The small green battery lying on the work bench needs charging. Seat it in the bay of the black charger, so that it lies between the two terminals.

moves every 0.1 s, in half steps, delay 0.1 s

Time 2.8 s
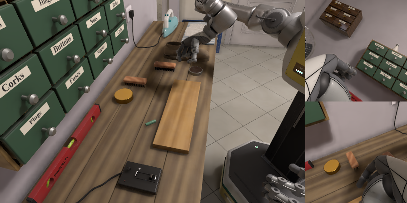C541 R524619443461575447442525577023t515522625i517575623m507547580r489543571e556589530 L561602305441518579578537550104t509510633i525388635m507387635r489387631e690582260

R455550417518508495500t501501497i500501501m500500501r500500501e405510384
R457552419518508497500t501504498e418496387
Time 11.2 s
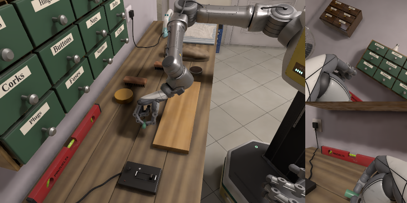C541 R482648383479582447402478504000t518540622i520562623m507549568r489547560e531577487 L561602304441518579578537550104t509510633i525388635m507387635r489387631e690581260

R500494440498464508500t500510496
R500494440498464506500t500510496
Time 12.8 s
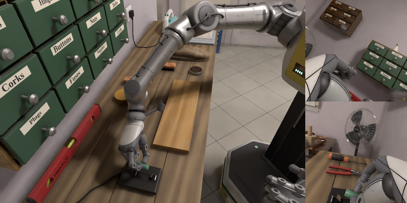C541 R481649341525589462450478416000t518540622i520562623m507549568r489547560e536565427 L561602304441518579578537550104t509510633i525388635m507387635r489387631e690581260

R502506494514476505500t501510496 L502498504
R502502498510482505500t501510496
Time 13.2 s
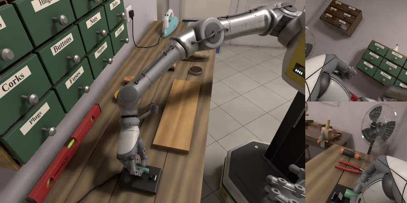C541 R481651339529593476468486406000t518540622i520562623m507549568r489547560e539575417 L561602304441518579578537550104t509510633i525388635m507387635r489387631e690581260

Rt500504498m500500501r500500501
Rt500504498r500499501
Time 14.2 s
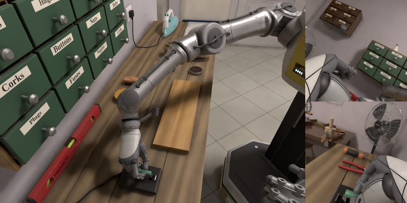C541 R483652337531592477468487406000t518540622i519562623m507548570r489546562e540577415 L561602304441517579578537550104t509510633i525388635m507387635r489387631e690581260

R502512504500500498500
R502512504500500498500
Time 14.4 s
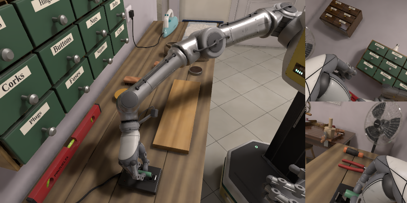C541 R482654337533591476467487406000t518540622i519562623m507548570r489546562e540582414 L561602304441518579578537550104t509510633i525388635m507387635r489387631e690581260

R504512504
R504510506500500502500
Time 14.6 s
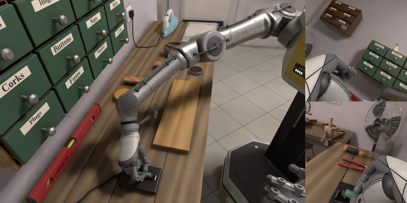C541 R482656337534591476467488406000t518540622i519562623m507548570r489546562e541585413 L561602304441518579578537550104t509510633i525388635m507387635r489387631e690581260

R506510504502500506500
R506510504502500508500t500505499
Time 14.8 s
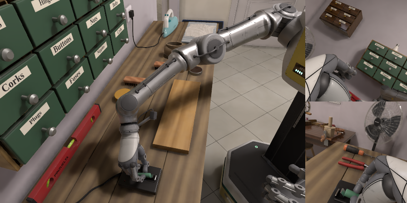C541 R482657337533592477467488406000t518540622i519562623m507548570r489546562e540584414 L561602304441518579578537550104t509510633i525388635m507387635r489387631e690581260

R506508504502500508500t500505499
R506508504502500508500t500506498i501495498m500500499r500500499
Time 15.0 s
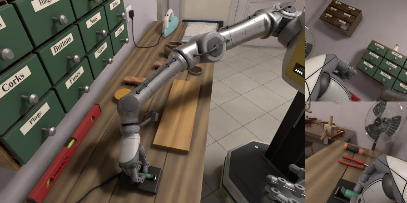C541 R482658337530593477468487406000t518540622i519562623m507549570r489546562e540582414 L561602304441518579578537550104t509510633i525388635m507387635r489387631e690581260

R506510504502500506500t500506498i501493497r500501499
Rt500507498i501492497m500500498r500501498
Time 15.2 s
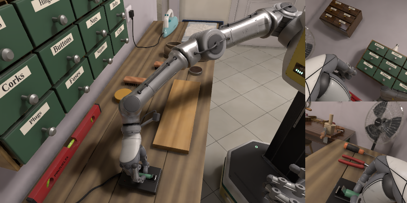C541 R482658337527594478468487406000t518541621i519563623m507549570r489546562e540580414 L561602304441517579578537550104t509510633i525388635m507387635r489387631e690582260

Rt500508498i501491497
Rt500509497i501491496
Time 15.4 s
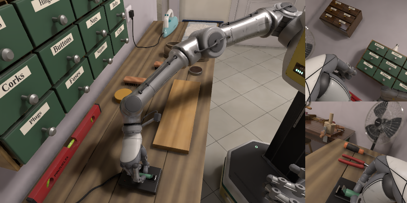C541 R482658337527594478468487406000t518541621i519562623m507549569r489546561e540580414 L561602304441517579578537550104t509510633i525388635m507387635r489387631e690582260

Rt500509497i502491496
Rt500506498i501493497
R506502502t500502499i500497499
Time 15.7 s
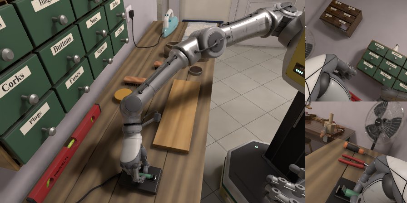C541 R482658337527594478468487406000t518541621i519562623m507549568r489547560e540580414 L561602304441518579578537550104t509510633i525388635m507387635r489387631e690582260

R506496502t500499500i499500500
R504494502i500501500
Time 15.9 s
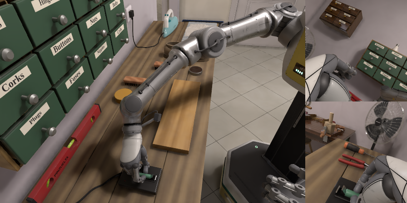C541 R482658337527594478468487406000t518540621i519563623m507548568r489547560e540579414 L561602304441518579578537550104t509510633i525388635m507387635r489387631e690582260

Rt500499500
R504492504t500499500i500502500
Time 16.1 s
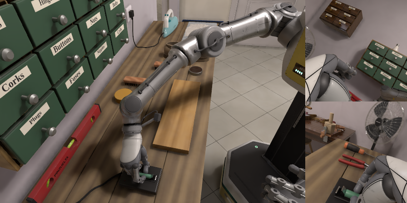C541 R482658337527594478468487406001t518539621i519563623m507548568r489547560e540579414 L561602304441518579578537550104t509510633i525388635m507387635r489387631e690582260

R504488504502500500500t500498501i500499500m500499512r500497511
R502486504508498502500i500496501
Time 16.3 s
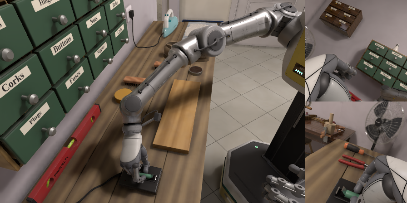C541 R482657337527594479468488406001t518538622i519564623m507548570r489545562e540578414 L561602304441518579578537550104t509510633i525388635m507387635r489387631e690581260

R502486502512498503500
R502488500i501495500
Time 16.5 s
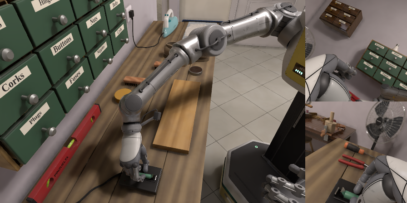C541 R482655337526595483469491405001t518537622i519561624m507547579r489543571e541577413 L561602304441518579578537550104t509510633i525388635m507387635r489387631e690581260

R500492504504500500500i501494499
Rt500504499i500496498
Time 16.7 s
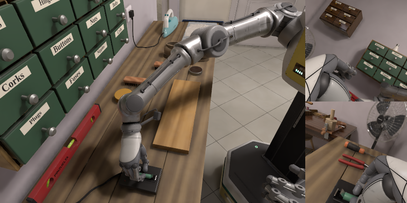C541 R482655337526595484469493405000t517537622i519559624m507547580r489544571e541577412 L561602304441517579578537550104t509510633i525388635m507387635r489387631e690581260

Rt500501500i500499500
R504502504t501504500i500499500
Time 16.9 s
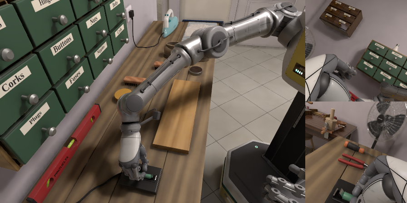C541 R481655337526595485469493405000t518539622i520556623m507547580r489544571e542578412 L561602304441518579578537550104t509510633i525388635m507387635r489387631e690581260

R504506502t501504501
R504510502
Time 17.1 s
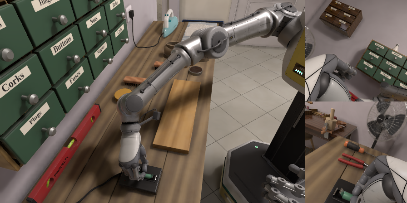C541 R481655337526595485469493405000t518540622i520556624m507547580r489544571e542578412 L561602304441518579578537550104t509510633i525388635m507387635r489387631e690581260

R506510504t500502500
R506510506t500503498i500497499r500500499
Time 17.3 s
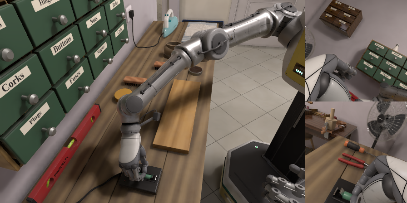C541 R481656337526595484469493405000t518541623i520556623m507547580r489544571e542579411 L561602304441518579578537550104t509510633i525388635m507387635r489387631e690581260

Rt501505498i501496499m500500497r500500497
R504508504
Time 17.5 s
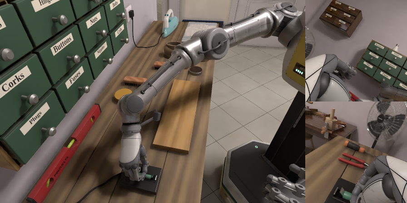C541 R482656337526595484469493405000t518541622i520554622m507547579r489544570e542579411 L561602304441518579578537550104t509510633i525388635m507387635r489387631e690582260

Rm500500496r500500497
Rm500500497r500501497
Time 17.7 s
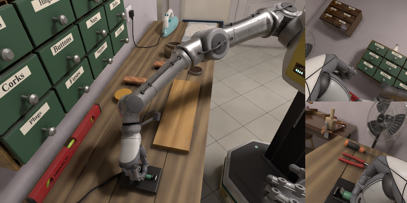C541 R481656337526595484469493405000t518541622i520554622m507547577r489544569e542579411 L561602304441518579578537550104t509510633i525388635m507387635r489387631e690582260

Rm500500497
hold
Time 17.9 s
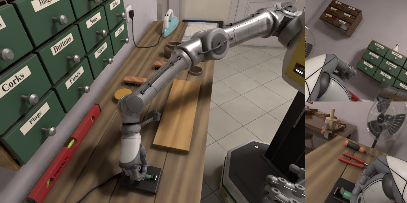C541 R481656337526595485469493405000t518542622i521554622m507548575r489544566e542579411 L561602304441517579578537550104t509510633i525388635m507387635r489387631e690582260

Rr500500499
hold
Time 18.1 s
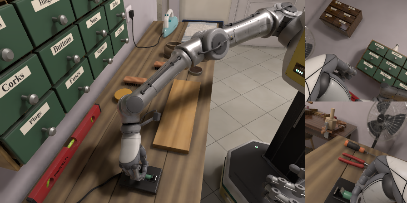C541 R481656337526595485469493405000t518542622i521554622m507548574r489545566e542580411 L561602304441517579578537550104t509510633i525388635m507387635r489387631e690582260

hold
hold
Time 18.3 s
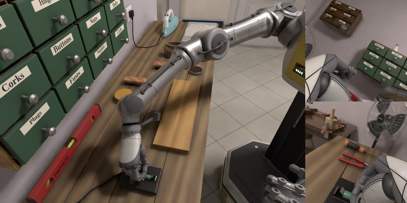C541 R481656337526595485469493405000t518542622i521554622m507548574r489544565e542580411 L561602304441517579578537550104t509510633i525388635m507387635r489387631e690582260

hold
hold
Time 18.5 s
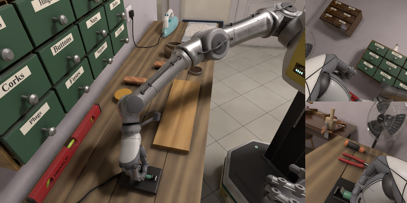C541 R481656337526595485469493405000t518542622i521554622m507548574r489544565e542580411 L561602304441517579578537550104t509510633i525388635m507387635r489387631e690582260

hold
hold
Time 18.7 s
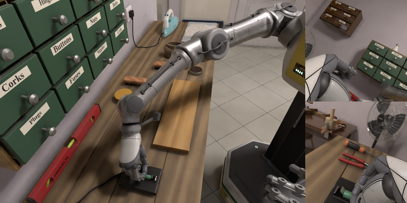C541 R482656337526595485469493405000t518542622i521554622m507548574r489544565e542580411 L561602304441518579578537550104t509510633i525388635m507387635r489387631e690582260

hold
hold
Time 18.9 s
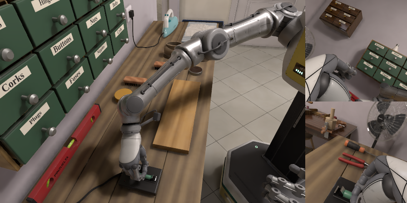C541 R482656337526595485469493405000t518542622i521554622m507548574r489544565e542580411 L561602304441517579578537550104t509510633i525388635m507387635r489387631e690582260

hold
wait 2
R504498504
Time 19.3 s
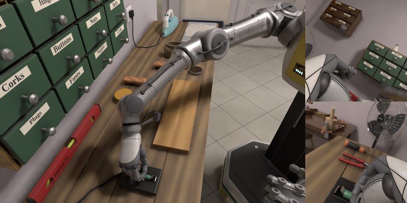C541 R482656337526595484469493405000t518542622i521554622m507548574r489544565e542580411 L561602304441518579578537550104t509510633i525388635m507387635r489387631e690582260

R504488504t500500499i499503501m500500501r500500501
R504476508498506500500t499491500i498513502m500500502r500499504
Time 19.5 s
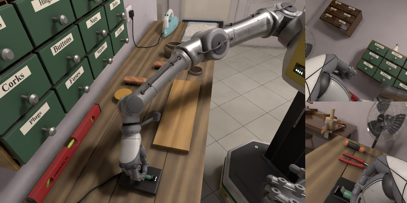C541 R482656337526595485469493405000t518542622i520554623m507548574r489544565e542579411 L561602304441518579578537550104t509510633i525388635m507387635r489387631e690582260

R503464512494514500500t497485500i497519500m499501504r500499506
R501452524490524499500t498485500i498518500
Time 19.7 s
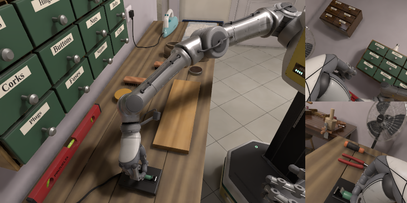C541 R481654337526595484468493406000t518540622i520558623m507547575r489544567e541576412 L561602304441518579578536550104t509510633i525388635m507387635r489387631e690582260

R498448538488530499500m500500502
R495450554488534499500i499504500m500500502
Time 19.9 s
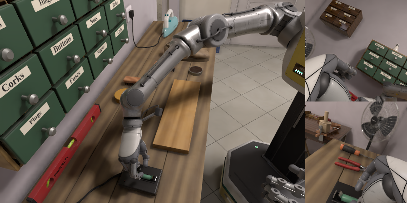C541 R481648340524594477458489410017t516528622i518574623m506548578r489543571e540561420 L561602304441517579578537550104t509510633i525388635m507387635r489387631e690581260

R494458564490532499500m500499503
R495468560492526500500m500499502
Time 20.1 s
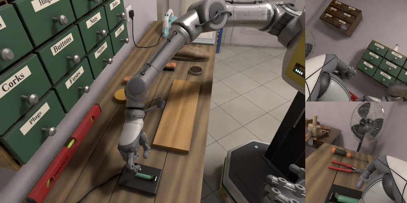C541 R481645344522593472449486415020t516526622i518575623m507548578r489543571e539556423 L561602304441517579578537550104t509510633i525388635m507387635r489387631e690581260

R497478546494518498500
R500488526
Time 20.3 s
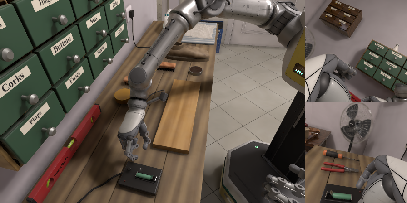C541 R480641351518592466440483422020t516525622i517576623m507547580r489543571e538548433 L561602304441518579578537550104t509510633i525388635m507387635r489387631e690581260

hold
hold
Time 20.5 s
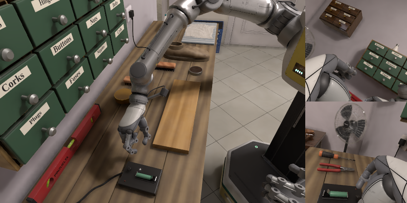C541 R479640353518592465438483424020t516525622i517576623m507547580r489543571e538547434 L561602304441518579578537550104t509510633i525388635m507387635r489387631e690581260

hold
hold
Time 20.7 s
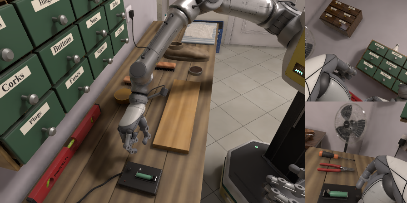C541 R480640353518592465438483423020t516525622i517576623m507547580r489543571e538547434 L561602304441517579578537550104t509510633i525388635m507387635r489387631e690581260

hold
R502498504
R502496506
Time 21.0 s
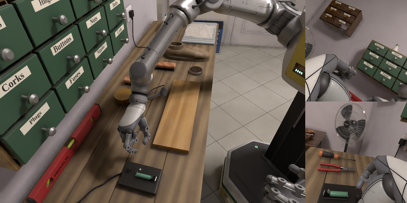C541 R480640353518592465438483423020t516525622i517576623m507547580r489543571e538547434 L561602304441518579578537550104t509510633i525388635m507387635r489387631e690581260

hold
hold
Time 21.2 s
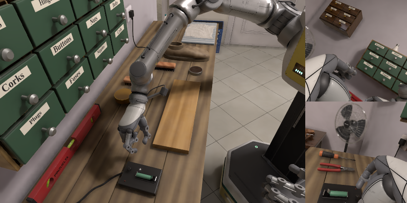C541 R480640353518592465438483423020t516525622i517576623m507547580r489543571e538547434 L561602304441518579578537550104t509510633i525388635m507387635r489387631e690581260

hold
hold
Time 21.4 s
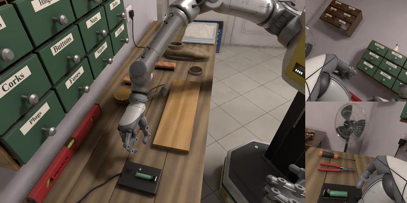C541 R480640353518592465438483423020t516525622i517576623m507547580r489543571e538547434 L561602304441518579578537550104t509510633i525388635m507387635r489387631e690581260

hold
hold
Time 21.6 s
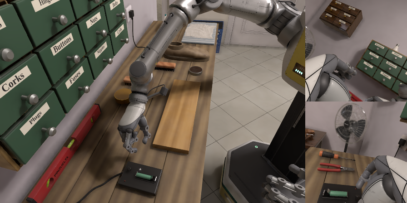C541 R480640353518592465438483423020t516525622i517576623m507547580r489543571e538547434 L561602304441518579578537550104t509510633i525388635m507387635r489387631e690581260

hold
hold
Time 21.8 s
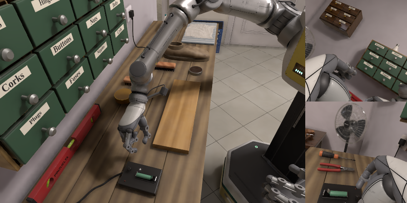C541 R480640353518592465438483423020t516525622i517576623m507547580r489543571e538547434 L561602304441518579578537550104t509510633i525388635m507387635r489387631e690581260

hold
hold
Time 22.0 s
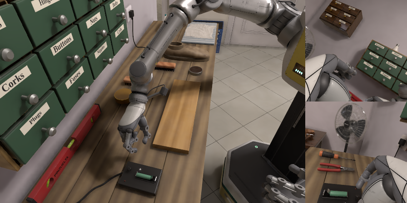C541 R480640353518592465438483423020t516525622i517576623m507547580r489543571e538547434 L561602304441518579578537550104t509510633i525388635m507387635r489387631e690581260

done
